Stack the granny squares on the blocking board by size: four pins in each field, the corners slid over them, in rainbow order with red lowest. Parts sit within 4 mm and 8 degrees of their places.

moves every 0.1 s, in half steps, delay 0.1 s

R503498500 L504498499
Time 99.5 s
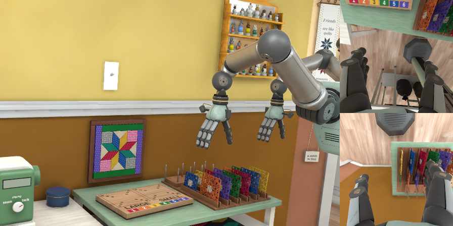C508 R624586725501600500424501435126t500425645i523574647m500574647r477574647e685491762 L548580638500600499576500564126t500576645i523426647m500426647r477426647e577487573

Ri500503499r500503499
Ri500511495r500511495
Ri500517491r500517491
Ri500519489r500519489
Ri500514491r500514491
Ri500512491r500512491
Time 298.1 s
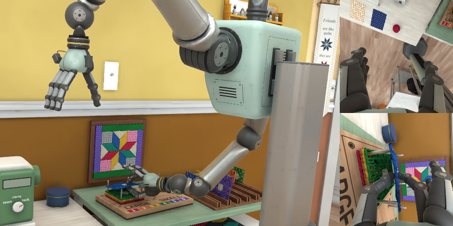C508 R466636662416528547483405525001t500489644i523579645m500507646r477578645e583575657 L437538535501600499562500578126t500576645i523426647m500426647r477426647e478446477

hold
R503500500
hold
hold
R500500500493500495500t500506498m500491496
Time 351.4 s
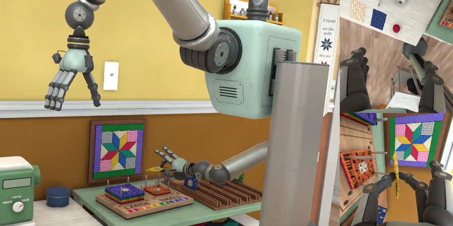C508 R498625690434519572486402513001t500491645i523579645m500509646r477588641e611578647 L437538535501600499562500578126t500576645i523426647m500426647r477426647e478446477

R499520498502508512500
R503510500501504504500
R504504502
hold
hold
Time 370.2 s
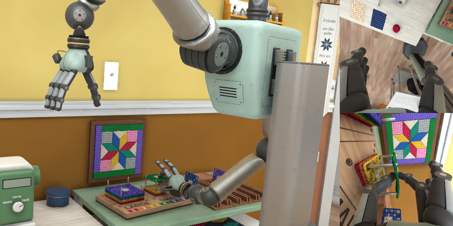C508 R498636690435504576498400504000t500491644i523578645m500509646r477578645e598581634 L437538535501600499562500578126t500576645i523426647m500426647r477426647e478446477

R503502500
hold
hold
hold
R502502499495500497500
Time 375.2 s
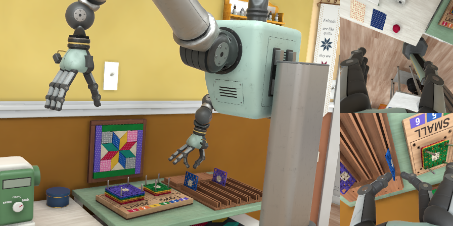C508 R532623713489599499413490452018t500481645i523602629m500517646r477602629e610545696 L437538535501600499562500578126t500576645i523426647m500426647r477426647e478446477

R506518508497480487500e464482519
R503516500498488491500e472492510
R502508499499494496500e483492508
Re492492506
R502500499
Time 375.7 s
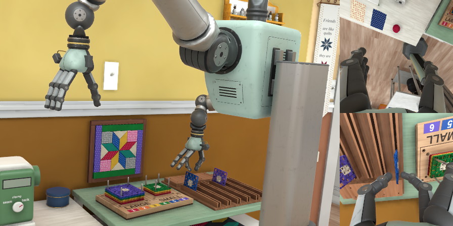C508 R533627714497600497418495443018t500481645i523602629m500517646r477602629e604541699 L437538535501600499562500578126t500576645i523426647m500426647r477426647e478446477

hold
hold
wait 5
R502506499502498499500e494494505
R499514498e491492505
R499524498e490494503
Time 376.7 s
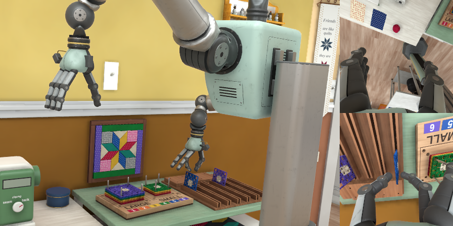C508 R533628714497600498419496442018t500481645i523602629m500517646r477602629e604540700 L437538535501600499562500578126t500576645i523426647m500426647r477426647e478446477

R499536498e490496503
R500540500e488500502
R500534500t500501500m500499500e489504499
R502524499t500504500m500495500
R502516499
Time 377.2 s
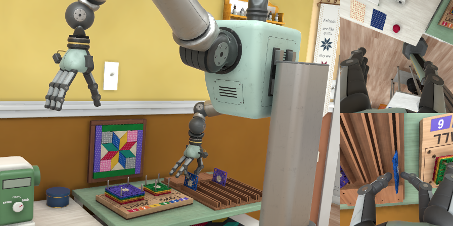C508 R532637714497600497418496442018t500482645i523602629m500517646r477602629e601540700 L437538535501600499562500578126t500576645i523426647m500426647r477426647e478446477

Rt500504500m500495500
Rt500504500m500495500
Rt500504500m500495500
Rt500504500m500495500
Rt500504500m500495500
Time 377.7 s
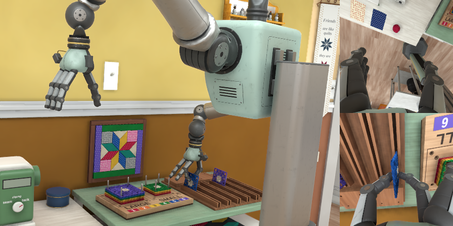C508 R532639714497600498419496442005t500487645i523602629m500510647r477602629e601541700 L437538535501600499562500578126t500576645i523426647m500426647r477426647e478446477

Rt500501499m500496498
R502498499t500506497i500496503m500489494r500496503
R502490499t500510495i500494505m500483491r500494505
R502478499t500512495i500494505m500482491r500494505
R502462499500502503500i500494505r500494505
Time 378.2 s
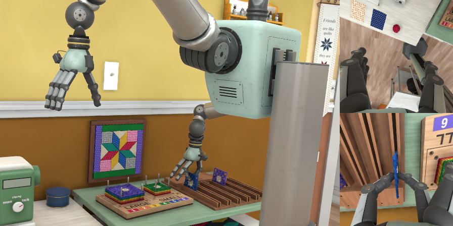C508 R532638714497600498419496442001t500489644i523599632m500507646r477599632e602540700 L437538535501600499562500578126t500576645i523426647m500426647r477426647e478446477

R504454499501506507500i500494505r500494505
R506454501501514514500i500493505r500493505
R507458499502518522500i500493504r500493504
R507456499504522527500i500493504r500493504
R506456498504522527500i500493504r500493504
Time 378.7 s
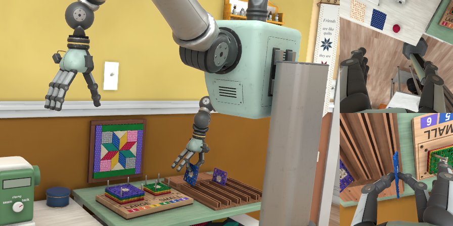C508 R533625714481598501413484454001t500489644i523588640m500507646r477588640e617534701 L437538535501600499562500578126t500576645i523426647m500426647r477426647e478446477

R503456497503522529500i500493504r500493504
R502458496504522530500i500493504r500493504
R498466494504522527500i500494503
R492474491504522527500
R486484486504522530500
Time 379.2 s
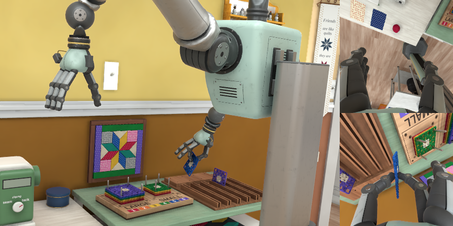C508 R532615713458590511412462472001t500489644i523579644m500507646r477580644e633524699 L437538535501600499562500578126t500576645i523426647m500426647r477426647e478446477

R479494481504522530500
R474502477504522527500
R470508475503522529500
R467512472504522530500
R466512474505522529500
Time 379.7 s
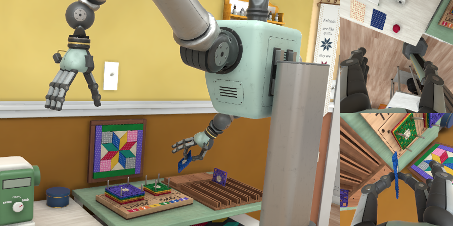C508 R524615708441577523420442488001t500489644i523579645m500507646r477580645e639528694 L437538535501600499562500578126t500576645i523426647m500426647r477426647e478446477

R466512474505524529500
R466512474504524527500
R467512472503522529500
R466512474504522530500
R465512472505524529500
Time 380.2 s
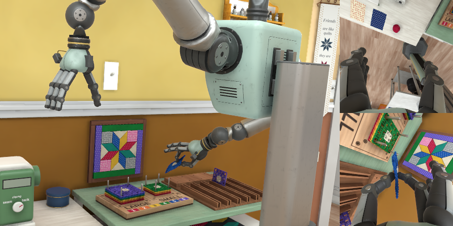C508 R515618701429559540437423502001t500489644i523579645m500507646r477580645e636548682 L437538535501600499562500578126t500576645i523426647m500426647r477426647e478446477

R465512472505524529500
R466512471505524529500
R466510474505524529500
R465510472505524529500e445564429
R466512474503524529500
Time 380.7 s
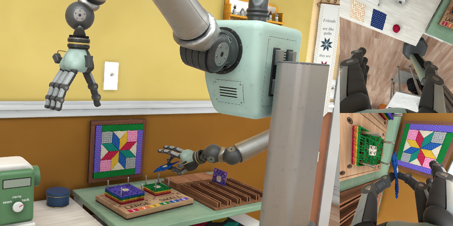C508 R504621694428535560464407511001t500489644i523579645m500507646r477580645e625568662 L437538535501600499562500578126t500576645i523426647m500426647r477426647e478446477

R468514480503522529500
R474520480504522527500
R484524487504520525500
R495526494502516519500
R502518499502510512500
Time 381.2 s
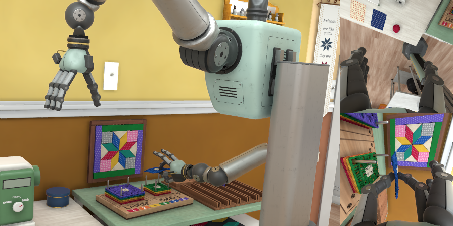C508 R497627690435517574489401513001t500489644i523579645m500507646r477580645e609579644 L437538535501600499562500578126t500576645i523426647m500426647r477426647e478446477

R503508500501506507500
R503502500
hold
hold
hold
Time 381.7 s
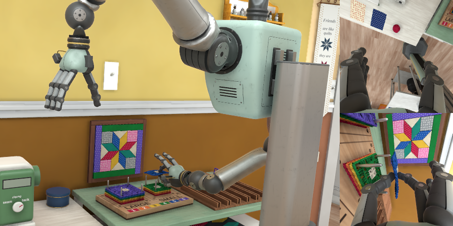C508 R497628690437515576492401513001t500489644i523579645m500507646r477580645e607580642 L437538535501600499562500578126t500576645i523426647m500426647r477426647e478446477

hold
R503504500503498503500
R504508502507496505500
R504512502509496508500
R506516501510496510500
R504518499508498507500
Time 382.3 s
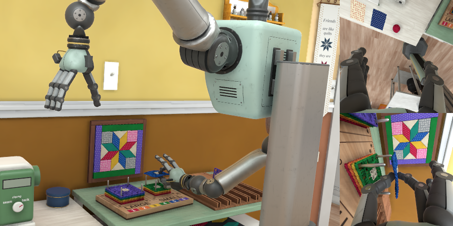C508 R498631690434507575497400506001t500489644i523579645m500507646r477580645e604580640 L437538535501600499562500578126t500576645i523426647m500426647r477426647e478446477

R503516500
R503514500500500500500
R504514502499500498500
R504510502492500493500
R503508503486500489500
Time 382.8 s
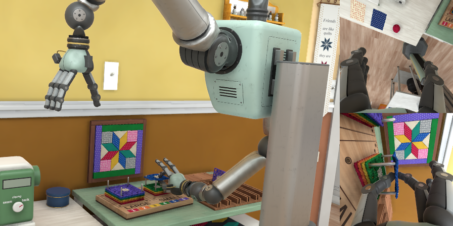C508 R498635690434508575496400507001t500489644i523579645m500507646r477580645e602580639 L437538535501600499562500578126t500576645i523426647m500426647r477426647e478446477

R503506500484500487500
R503504500487500490500
R503502500492500493500
hold
R502498499
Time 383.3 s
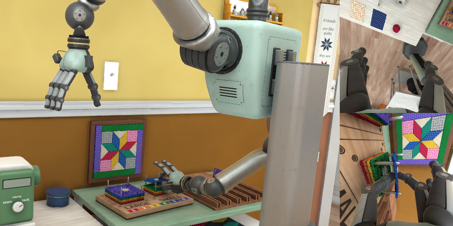C508 R498637690435520573488402516001t500489644i523579645m500507646r477580645e606580642 L437538535501600499562500578126t500576645i523426647m500426647r477426647e478446477

hold
hold
hold
R501500502493500495500
R501502502488500492500t500508496i500499500m500487494r500499500
R501502502483500485500t500503499m500495498
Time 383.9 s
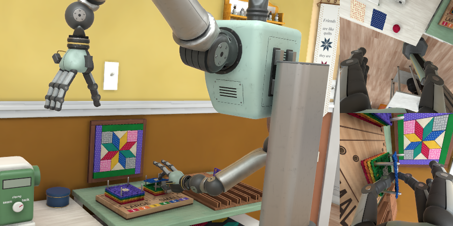C508 R498637690436527572484404522001t500489644i523578645m500508646r477579645e607579643 L437538535501600499562500578126t500576645i523426647m500426647r477426647e478446477

R500502503478500482500t500499500i500501500m500501500r500501500e517492530
R497500505476500480500i500501500r500501500
R498500507476498480500t500499500
R497498505476498480500t500499500m500501500
R498498504476500480500t500497500m500503500
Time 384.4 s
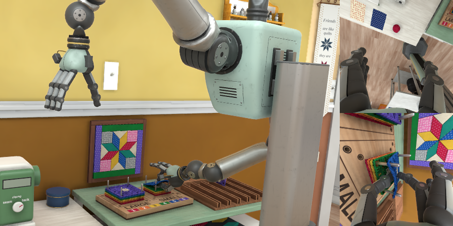C508 R497638691442552563468414540005t500487645i523579645m500509646r477580645e611577650 L437538535501600499562500578126t500576645i523426647m500426647r477426647e478446477

R504498499482500484500t500493500i500508496m500508500r500507496
R511498491486500489500t500493500i500514492r500512493
R521498481t500496500i500517489m500505500r500517489
R527498473t500499500i500513491r500515489
R526500471500500500500i500511492r500511492
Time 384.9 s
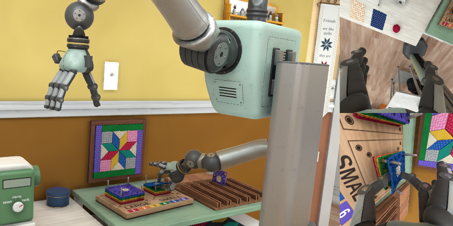C508 R500638687447563557460422549018t500481645i523594636m500517646r477595635e614576650 L437538535501600499562500578126t500576645i523426647m500426647r477426647e478446477

R521500478i500508494r500507494
R512498490
Rr500502498
hold
hold
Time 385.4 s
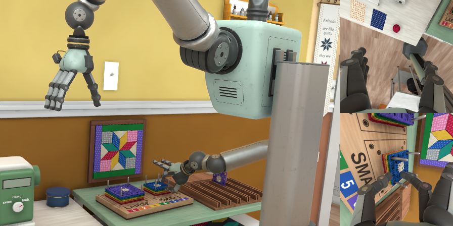C508 R503638684447563557460423549018t500481645i523602629m500517646r477602630e616576649 L437538535501600499562500578126t500576645i523426647m500426647r477426647e478446477

R502490499500496497500
R503480500499492496500
R507464505498486491500
R513450510499478486500e531472552
R529450526499474483500
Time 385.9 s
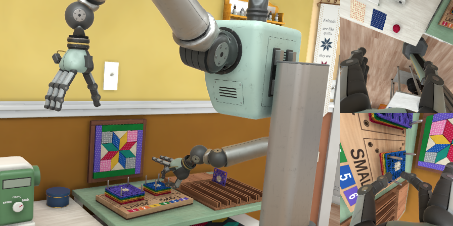C508 R504631685446567551449426544018t500481645i523602629m500517646r477602629e621572656 L437538535501600499562500578126t500576645i523426647m500426647r477426647e478446477

R547460539498472481500
R567474554498470481500
R580484567498470481500
R588490570496470480500
R588492570495470478500e543414569
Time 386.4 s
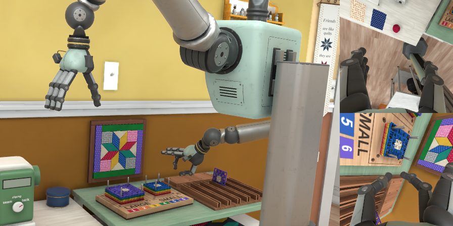C508 R521624700447577536427438527018t500481645i523602629m500517646r477602629e639555672 L437538535501600499562500578126t500576645i523426647m500426647r477426647e478446477

R585494570495470478500e530412569
R581494568496470480500
R578494565498470478500
R574492563498468478500
R569492557498468478500
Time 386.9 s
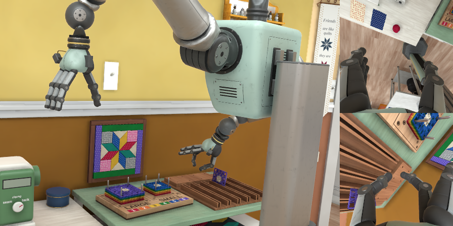C508 R543623718456588519411455504018t500481645i523602629m500517646r477602629e644533688 L437538535501600499562500578126t500576645i523426647m500426647r477426647e478446477

R563492552496470480500
R559494547498470478500
R555494546498470478500
R548496541497470477500
R543496534498470478500
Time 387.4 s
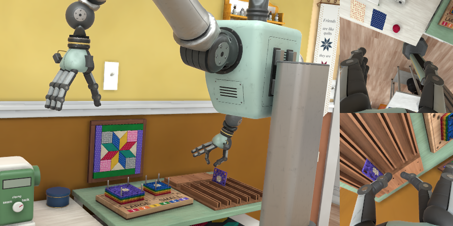C508 R559622731471595507406473478018t500481645i523602629m500517646r477602629e641525694 L437538535501600499562500578126t500576645i523426647m500426647r477426647e478446477

R537496529498470478500
R533496525498470478500
R528498521498472478500
R524502520498472478500
R516514513499474483500
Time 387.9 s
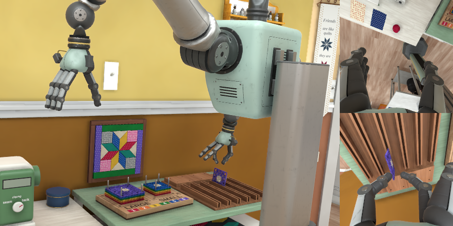C508 R568623738490599499413490452018t500481645i523602629m500517646r477602629e631528698 L437538536501600499562500578126t500576645i523426647m500426647r477426647e478446477

R507524505499480486500
R503520500500488490500
R502510499
hold
R503500497e498496504
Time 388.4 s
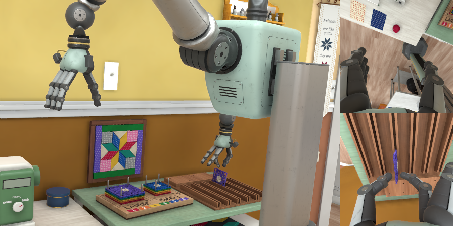C508 R569627739497600498418496443018t500481645i523602629m500517646r477602629e626531699 L437538536501600499562500578126t500576645i523426647m500426647r477426647e478446477

R502498499500500500500e497494505
hold
hold
hold
hold
